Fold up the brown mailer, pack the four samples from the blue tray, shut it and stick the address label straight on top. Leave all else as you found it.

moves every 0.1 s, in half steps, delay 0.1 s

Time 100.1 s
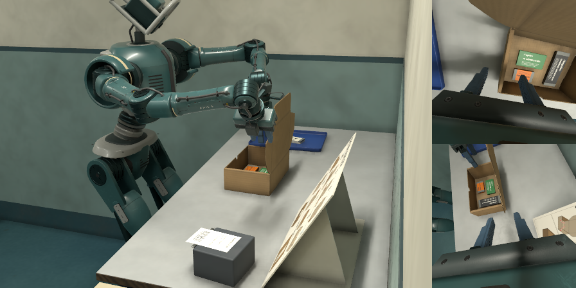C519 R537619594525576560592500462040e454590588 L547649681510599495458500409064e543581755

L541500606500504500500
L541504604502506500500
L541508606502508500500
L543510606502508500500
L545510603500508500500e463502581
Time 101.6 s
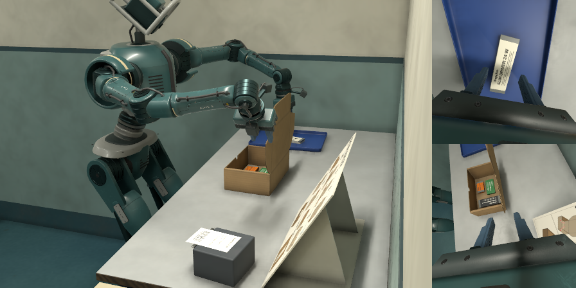C519 R537618594525576560592500462040e454590588 L576661750508599494444500417064e524587808

hold
L500506498500500500497
L502530498500502500497
L504556499
L504562501
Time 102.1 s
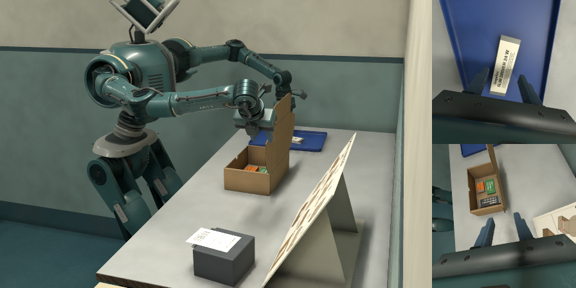C519 R537618594525576560592500462040e454590588 L576665750508599494443500418061e524587807

L502552500
L500530500
hold
hold
L500498498500500500460
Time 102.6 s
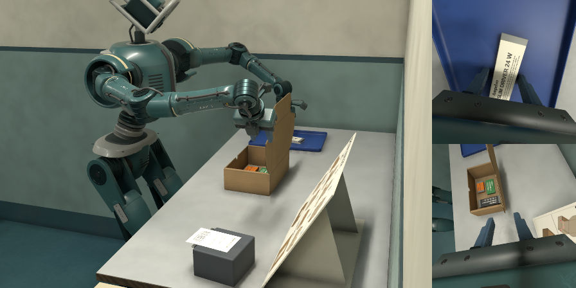C519 R537618594525576560592500462040e454590588 L576674750508599494443500418061e526590805

L500498500500500500460
L500500500500500500460
L500500500500500500460
L500500500500500500460
L500500500500500500490
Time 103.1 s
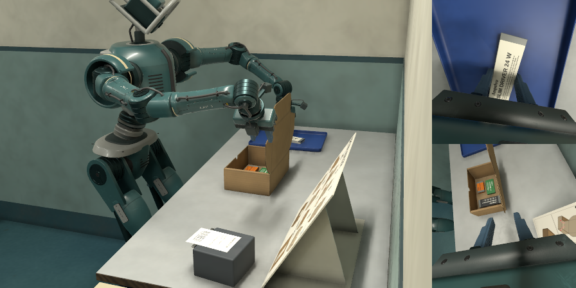C519 R537618594525576560592500462040e454590588 L576674750508599494443500418043e526590805

L500500500500500500490
L500500500500500500490
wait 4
L500458498
L497418496500502500500
Re500502500 L493404485500506500500e490472512
L486422470500512500500e500476500
L477446443500528500500e511480486
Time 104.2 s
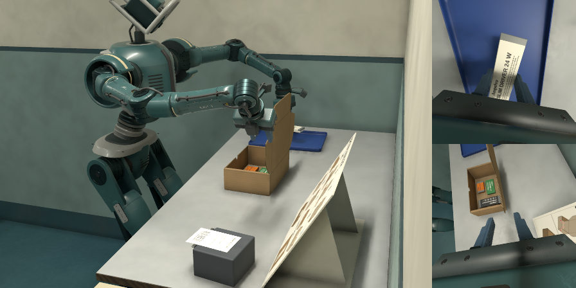C519 R537618594525576560592500462040e454590588 L575659748509599494441500419043e524587807

L469468425500544500500e523490473
L462482412500552500500e531494461
L459488404500552500500e534492455
L456488401500552500500
L456488401500552500500
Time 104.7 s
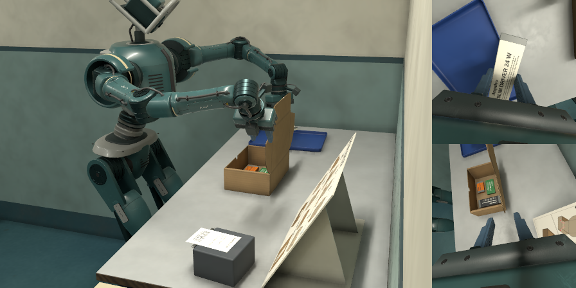C519 R537619594525576560592500462040e454590588 L566652727506599491414500449043e530583800

L456488401500554500500
L459490402500554500500
L460490402498552500500e532490422
L458492400498550500500e529490417
L458492400500540500500e524492416
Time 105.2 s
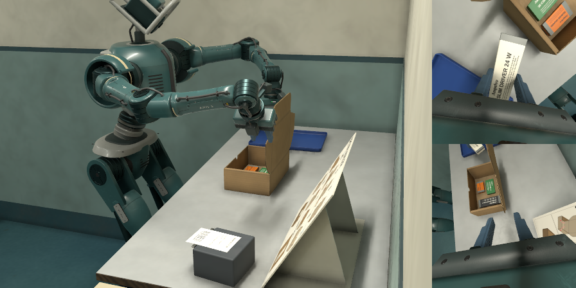C519 R537618594525577559592500462040e454590588 L555650701500599490400500495043e539582782

L460496402500530500500e520498413
L462496399498524500500e515500408
L462498399498522500500e510504402
L464500399500522500500e503504400
L462500399500522498500e496506397
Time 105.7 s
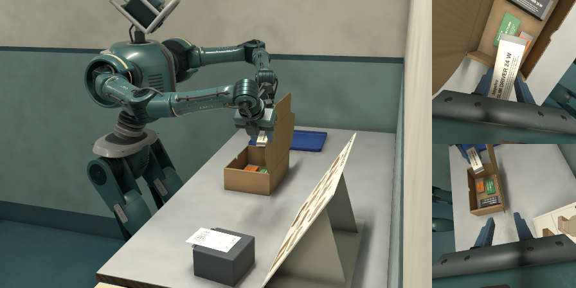C519 R537618594525576560592500462040e454589588 L543649673497599490403499523043e543581752

L462500399500520498500e489506402
L463502403498520500500e484508405
L471522422498516500500e482516420
L479548443498512500500
L492576471
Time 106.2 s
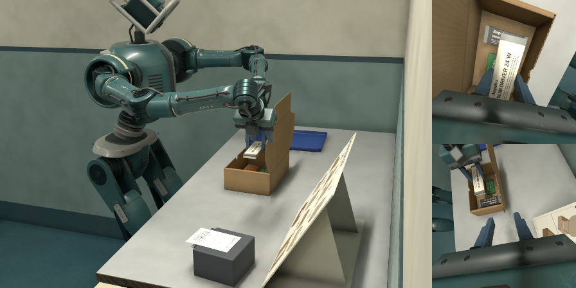C519 R537618594525576560592500462040e454590588 L535653651496599490407500538043e539585730

L498592490500502500500
L502582500
L500560502
L500532502
hold
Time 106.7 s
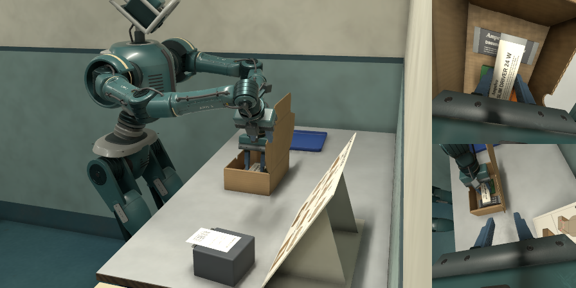C519 R537618594525576560592500462040e454590588 L534671650496599491408500539043e538595727

hold
L500500500500500500510
L500500500500500500509
hold
hold
L500492500e502488498
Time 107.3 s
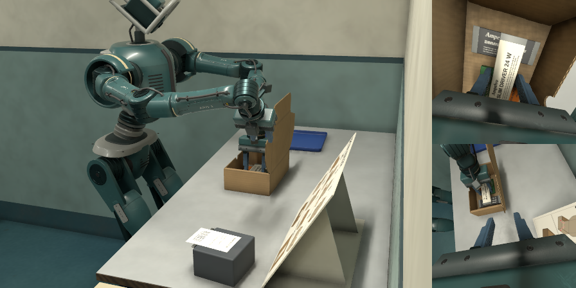C519 R537618594525576560592500462040e454590588 L534671650496599490408500539052e538596727

L500454500e505468503
L500414502500500500488e508448511
Re498492498 L504398511498500500500
L509410527494500501500
L519430553489500504500
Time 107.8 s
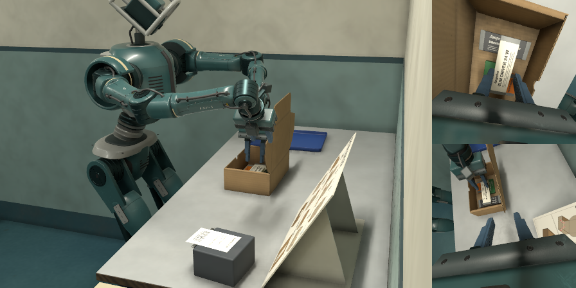C519 R537619594525576560592500462040e454590588 L535657651496599490408500539040e539586730

L526456583483500507500
L533466595480500510500
L534468599480500510500
L532468600479500508500
L533468597479500508500
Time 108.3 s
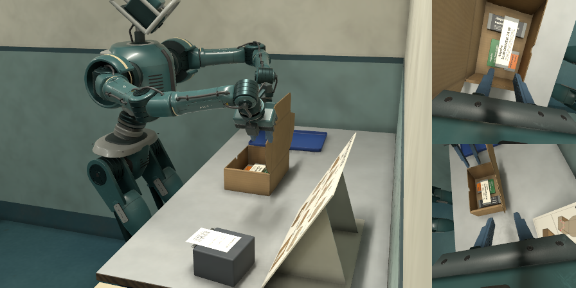C519 R537618594525576560592500462040e454589588 L542644670490596475408500538040e543583759

L534466593480500510500
L540464588480502510500e467506600
L550460568479502508500e470500575
L561456541479500508500
L576450512479500508500
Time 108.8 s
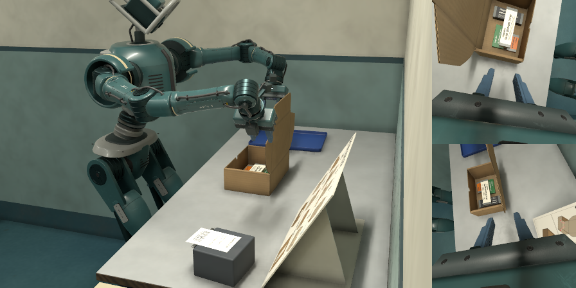C519 R537618594525576560592500462040e454589588 L552634693482589457408500539040e537585787

L586448491481500508500
L592444480481500508500
L585448477481500508500
L552468486487500505500
L519490494
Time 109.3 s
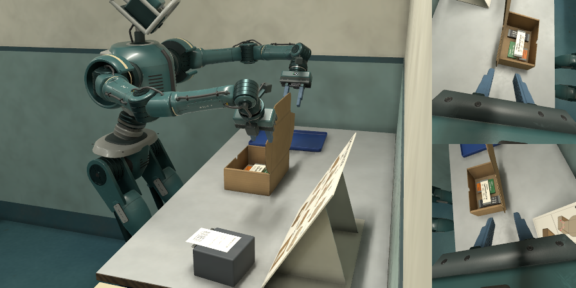C519 R537618594525576559592500462040e454589588 L573620691475578442408500539040e539586781

hold
L500500500
R503506504500500500491 L499504496500498500492
R514530528 L490528471502498502500e505504485
R525554554500500502487 L481556445503500504486e510510467
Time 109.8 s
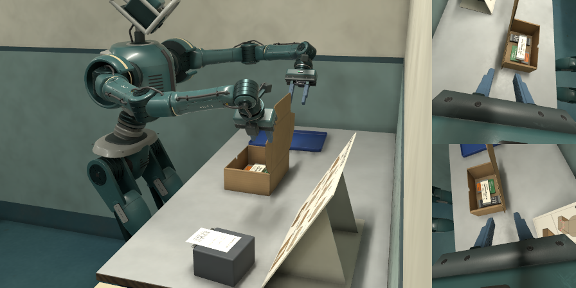C519 R537619594525576559592500462037e454589588 L576619690475576440408500539039e540586779

R526560558e507524507 L478562439e509518464
R519550547500500502500e508526509 L483550452
R509528527 L489528474
hold
hold
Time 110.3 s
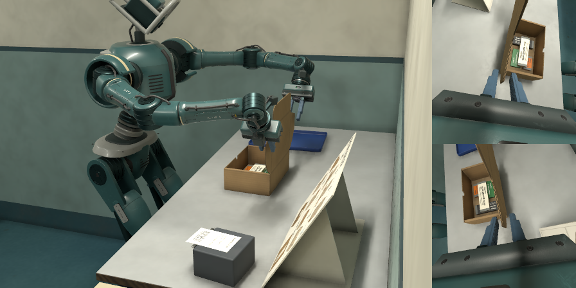C519 R542631606523577560592502462024e456596590 L571631679474577441408498539025e542590772

R500498500500500500484 L500498500500500500484
hold
R500500500
hold
hold
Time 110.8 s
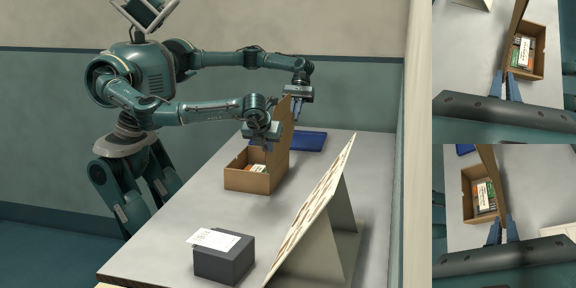C519 R542631606524577560592502462006e456596590 L571632678474577441408498539007e542590772

hold
R500500500500500500497 L500500500500500500497
hold
hold
hold
R498500500500506500500 L498500500500494500500
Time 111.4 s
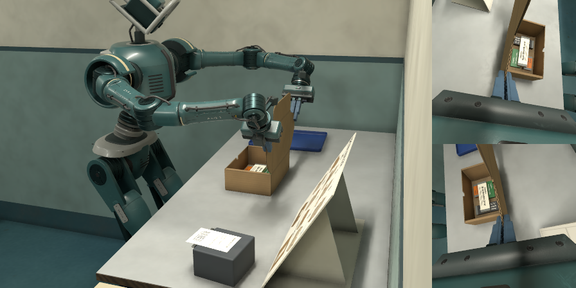C519 R542631606523577560592502462002e456596590 L571631678474577441408498539003e542590772

R494500501500516498500 L492500502500486498500
R491500504500522498508 L489500504500478498500
R489500506500524498500 L489500504498476498500
R489500506500526498500 L489500504500474498500
R487500509500528498500 L488500502500472498500
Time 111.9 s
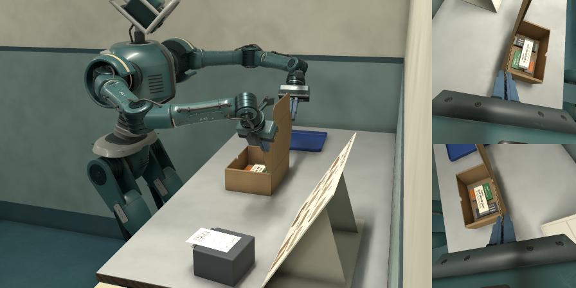C519 R541631606532577555586500450002e448598586 L569631679483577438403500526003e540589778

R487500509500530498500 L486500503500470498500
R488500511500530498500 L484500503498470498500
R488500511500532498500 L484502501498468498500e491484526
R486502513499532496500 L484502499498468498500e490480522
R488502512499532496500 L484502499498468498500
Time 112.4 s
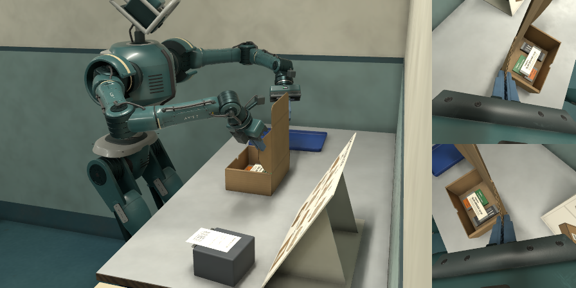C519 R538631609547576544570498428003e436598581 L566632680502576435400502499003e538587786

R488502512501530496500 L484502499497468496500
R489502514501530496500e470488492 L484502499497468496500
R489502514501530494500 L483504497498470498500
R491502514501530494500 L483504497498470498500
R491502514501530496500 L483504497498470498500
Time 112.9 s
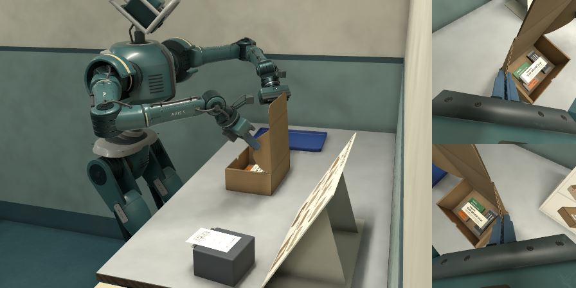C519 R534631612561574528546495412003e427597578 L562632680523574436404505471003e536583788

R493502516501530496500 L483504495496468499500
R493502516501532494500 L485504495496468499500
R495504515501530494500 L486504492496470499500
R495502515501530496500 L486504492496470499500
R495502515503530493500 L484506493495470497500
